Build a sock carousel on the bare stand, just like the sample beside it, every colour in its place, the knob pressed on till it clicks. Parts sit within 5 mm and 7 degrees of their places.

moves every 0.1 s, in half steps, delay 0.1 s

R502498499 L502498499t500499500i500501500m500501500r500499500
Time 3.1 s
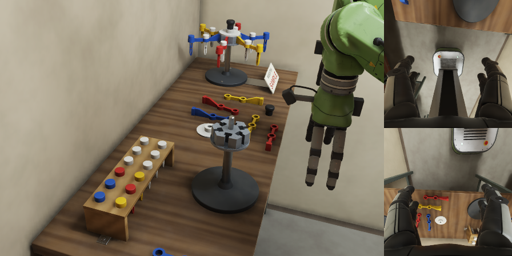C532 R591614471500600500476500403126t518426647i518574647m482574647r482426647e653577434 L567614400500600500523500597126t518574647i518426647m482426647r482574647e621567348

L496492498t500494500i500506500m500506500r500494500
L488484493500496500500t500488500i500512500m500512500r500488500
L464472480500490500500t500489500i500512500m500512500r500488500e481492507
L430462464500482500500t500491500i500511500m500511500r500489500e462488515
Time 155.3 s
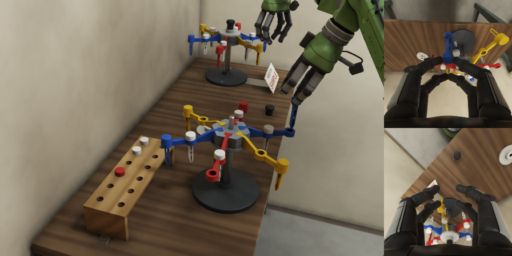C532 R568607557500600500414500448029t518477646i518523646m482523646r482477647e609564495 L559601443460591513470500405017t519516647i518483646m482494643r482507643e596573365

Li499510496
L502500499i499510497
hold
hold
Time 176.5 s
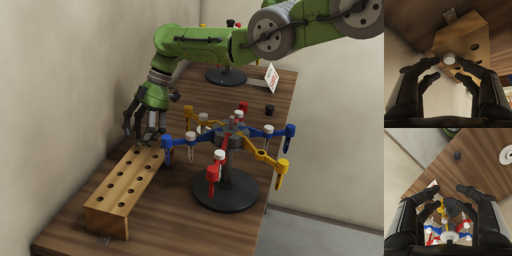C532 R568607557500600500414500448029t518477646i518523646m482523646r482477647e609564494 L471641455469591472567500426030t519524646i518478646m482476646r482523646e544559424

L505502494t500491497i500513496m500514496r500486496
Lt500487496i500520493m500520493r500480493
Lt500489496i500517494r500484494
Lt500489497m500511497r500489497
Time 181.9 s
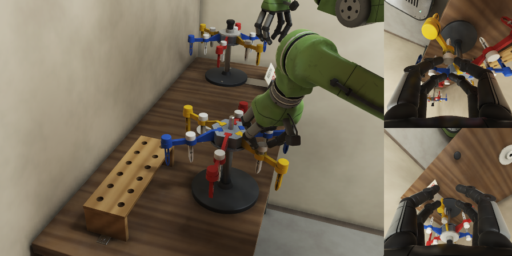C532 R568607557500600500414500448029t518477646i518523646m482523646r482477647e609564495 L541616421489589545402499478018t518518646i518484646m482492644r482508644e620579371

hold
R500498497t500496500i500503500m500503500r500497500 Lt500496499i499506498
R494498492500496500500t500494500i500506500m500506500r500494500 L502504499t500499500i500502500m500501500r500500501
R484498482500490500500 L502510499t500501500i500499500m500501500r500501501
R461500457500474500500 L500510500t500501500m500499500r500502501
R436502433500460500500 L499508498t500502499i500498499m500497500r500503500
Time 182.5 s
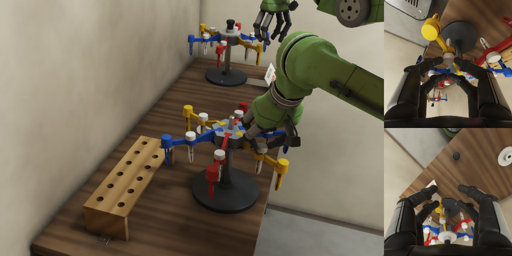C532 R566607555500600500417500444040t518472646i518528646m482528646r482472647e608564493 L541617421489589545402499478020t518519646i518482646m482492644r482509644e620579371

R412510410500448500500 Lt500502499i500498499m500496500r500503500
R398522398500440500500 Lt500505500i500495500m500492501r500507501
R395550393498436501500 L502492499t500503501m500490502r500511502
R395576393498436501500 L499480498m500490502r500510502
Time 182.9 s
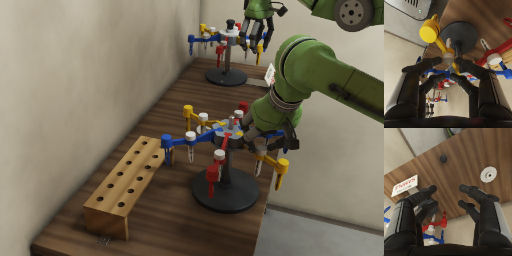C532 R547610536501600501444501417041t518471646i518529646m482529646r482471647e604566488 L541618421489589545402499478027t518523646i518479646m482486644r482514645e620579371

R395596396500436503500 L487462499497498500500i500498501m500493502r500507501
R396606398500438503500 L467448502494494499500r500504501
R401612402498442504500e454526484 L429454505489486498500m500498501
R414608412498448504500 L394470503484478495500
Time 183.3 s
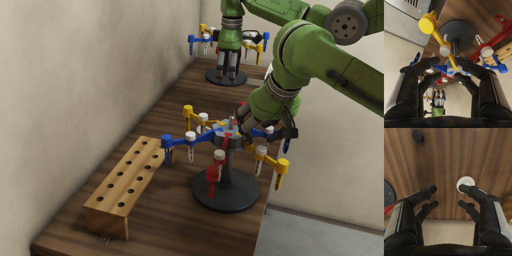C532 R526630515502600501486501401041t518471646i518529646m482529646r482471647e594573484 L536610421488590542403498475031t518523647i518477647m482478646r482522646e610579373

R437592434498462504500 L372484494480472493500m500499500r500501500
R461570459498476504500 L370492481477470489500m500499500
R483540483 L383494459477468489500
R496518495501496504500e500504500 L404496436477468489500e400488523
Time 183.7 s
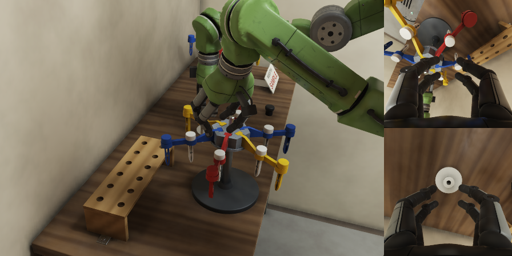C532 R514648503502600500510499401041t518471646i518529646m482529646r482471647e587575483 L510607418488596526410500457031t518523647i518476647m482477646r482523647e584576381

Re504502499 L428496409477468489500
L449498389478468487500
L465498374479470485500
L477502373482474486500
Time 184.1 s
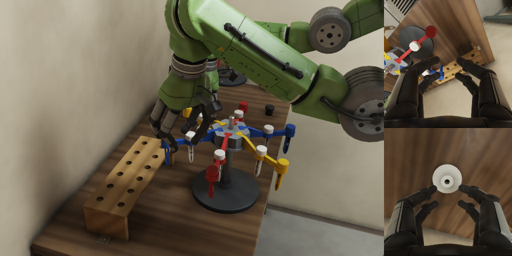C532 R514649503500600500511500401041t518471646i518529646m482529646r482471647e588575483 L496607398494599509422501438031t518523647i518476647m482477646r482523647e571571381

Re498502501 L487500398486480491500e480472483
L494500428490486493500e486480488
L502500462493492498500e494490495
hold
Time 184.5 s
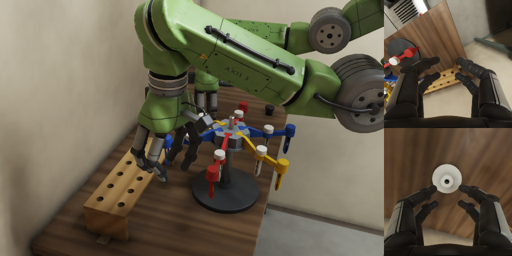C532 R514649503500600500511500401041t518471646i518529646m482529646r482471647e588576483 L493607379500600501431501428031t518523647i518476647m482477646r482523647e567567378

hold
L503500500
hold
hold
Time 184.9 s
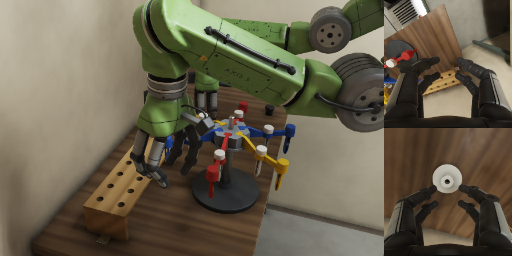C532 R514649503500600500511500401041t518471646i518529646m482529646r482471647e588575483 L494607378500600500431500428031t518523647i518476647m482477646r482523647e568567379

hold
hold
L504498502
R504500502
L504498502
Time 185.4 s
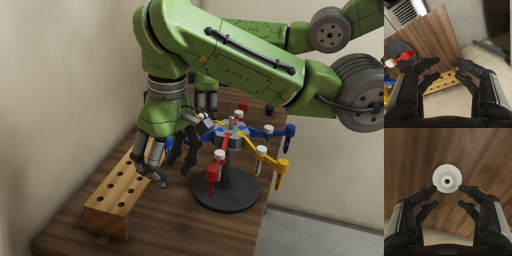C532 R514649503500600500511500401041t518471646i518529646m482529646r482471647e588575483 L494607379500600500431500428031t518523647i518476647m482477646r482523647e568567379

hold
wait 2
R503502500
R503508500
R503522500
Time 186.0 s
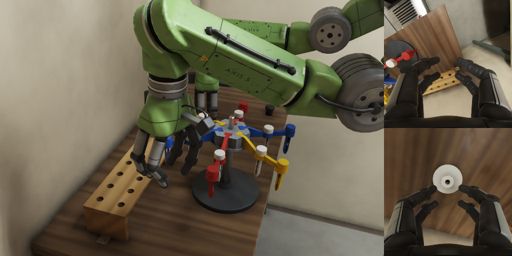C532 R514650503500600500511500401041t518471646i518529646m482529646r482471647e588576483 L494607379500600500431500428031t518523647i518476647m482477646r482523647e568567379

R501536502
R503544500
R503542500
R503528500
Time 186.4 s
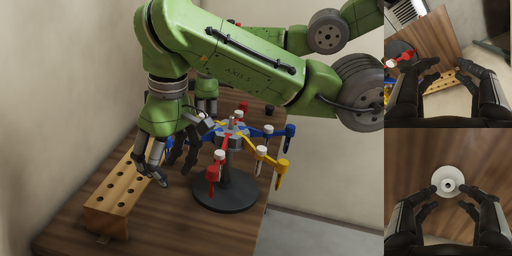C532 R514657503500600500511500401041t518471646i518529646m482529646r482471647e587577483 L494607379500600500431500428031t518523647i518476647m482477646r482523647e568567379

R503514500
R503504500
hold
hold
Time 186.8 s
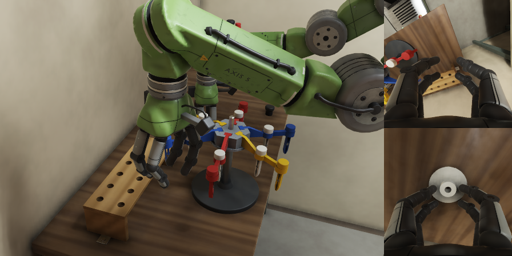C532 R514660503500600500511500401041t518471646i518529646m482529646r482471647e586578483 L494607379500600500431500428031t518523647i518476647m482477646r482523647e568567379

R502500499t500505500i500495500m500495500r500506500
R500502500t500510500i500490500m500489500r500511500
Rt500511500i500489500m500488500r500512500
R503498500t500511500i500489500m500488500r500512500
Rt500501500i500498500m500498499r500505500
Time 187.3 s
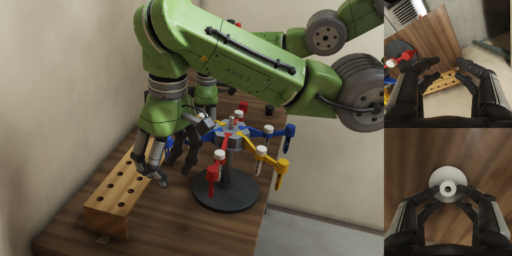C532 R514660503500600500511500401026t518479647i518522647m482521647r482480647e586577483 L494607379500600500431500428031t518523647i518476647m482477646r482523647e568567379

Rt500506497i500491497m500490496r500509496
Rt500512494i500482492m500481491r500517491
Rt500516493i500476489m500478490r500522489
Rt500514494i500476490m500485493
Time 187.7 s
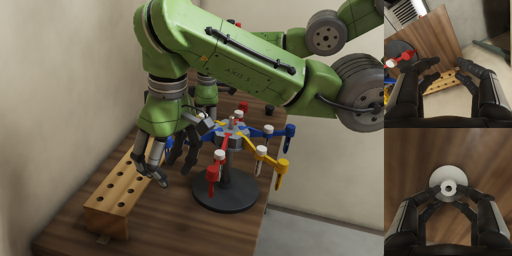C532 R514660503500600500511500401024t518481646i518521646m482509642r482490643e586578483 L494607379500600500431500428031t518523647i518476647m482477646r482523647e568567379

R502496499t500511496i500482494m500498500r500504499
R502490499t500507498i500489497m500504503r500497502
R503482500
R501460502m500502501
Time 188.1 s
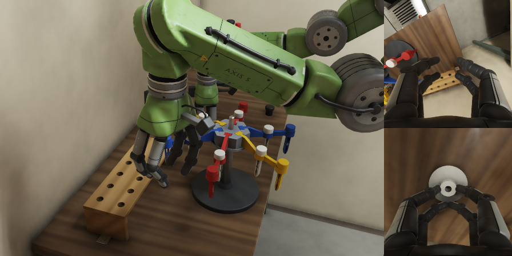C532 R514659503500600500511500401025t519481646i518521646m482508643r482493642e587577483 L494607379500600500431500428031t518523647i518476647m482477646r482523647e568567379

R500434500r500500501
R500410497t500508497i500487496m500499499r500501500
R503396488t500510497i500485496m500497499r500504499
R504390462t500512496i500483494m500495498r500506497
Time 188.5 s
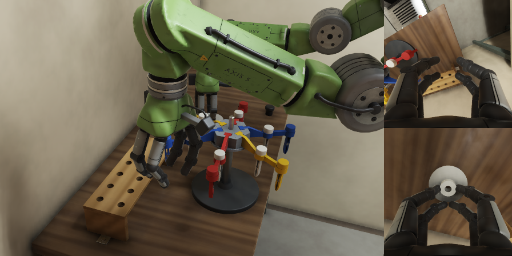C532 R514645503499600500511500401025t519480646i518521646m482508643r482492643e589575482 L494607379500600500431500428031t518523647i518476647m482477646r482523647e568567379

R508390432t500513495i500480493m500493497r500507496
R512390397t500515494i500478492m500492496r500508496
R514390373t500516493i500476490m500490495r500510495
R515392361
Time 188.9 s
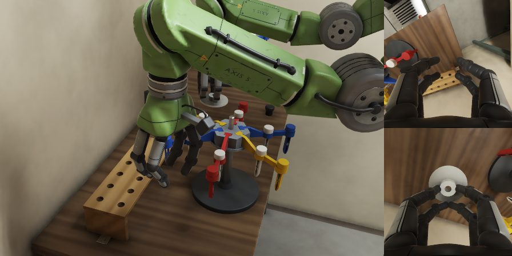C532 R516623487499600501511501401024t519481646i518521646m482506642r482494642e593570476 L494607379500600500431500428031t518523647i518476647m482477646r482523647e568567379

R515398358t500516494m500491496r500509496
R515418355
R515442358
R515468368e488476459 Le498502501
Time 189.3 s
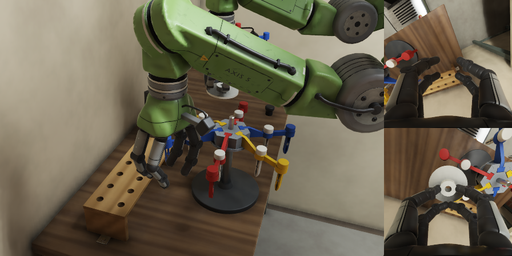C532 R519604458499600501511501401024t519481646i518521646m482506642r482494642e593563467 L494607379500600500431500428031t518523647i518476647m482477646r482523647e568567379

R514486383e488488464
R511500410e490498470
R510506439
R506514468
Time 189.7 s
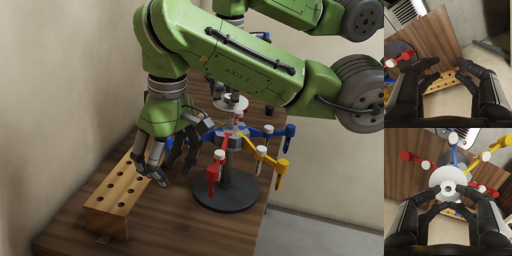C532 R521602437500600501511501401024t519481646i518521646m482506642r482494642e591562461 L494607379500600500431500428031t518523647i518476647m482477646r482523647e568568379

R505520486t500511496i500483494m500497499r500503499
R502514499t500507498i500489497m500503502r500497502
R503504500m500503501r500497501
hold
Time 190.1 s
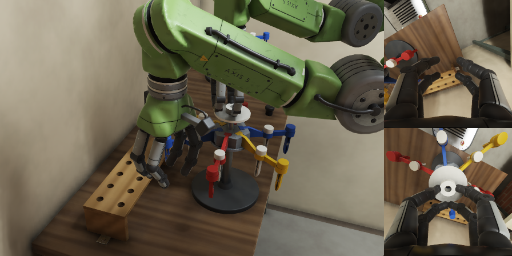C532 R521605434500600500511500401025t519480647i518521646m482508643r482493643e591563461 L494607379500600500431500428031t518523647i518476647m482477646r482523647e568568379

hold
hold
R502502503
R501506504
R501506504
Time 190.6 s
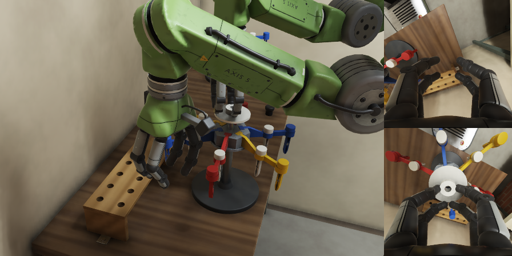C532 R522606434500600500511500401025t519480647i518521647m482509643r482491643e591564461 L494607379500600500431500428031t518523647i518476647m482477646r482523647e568568379

R501504502
R503504500
R503506500
R503508500
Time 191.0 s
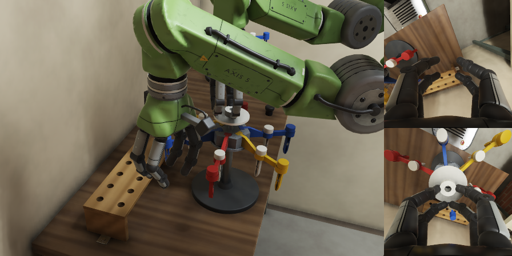C532 R521607434500600500511500401025t519480647i518521647m482509643r482491643e591565461 L494607379500600500431500428031t518523647i518476647m482477646r482523647e568568379

R503510500
hold
hold
hold
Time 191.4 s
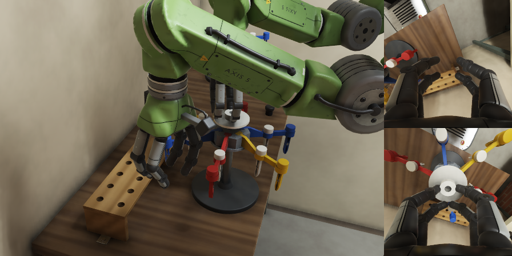C532 R521609434500600500511500401025t519480647i518521647m482509643r482491643e591566461 L494607379500600500431500428031t518523647i518476647m482477646r482523647e568568379

R503514500t500504499i500494498
R503528500t499500500i500499500
R503530500t500499500i500501500m500501500r500499500
R501520502
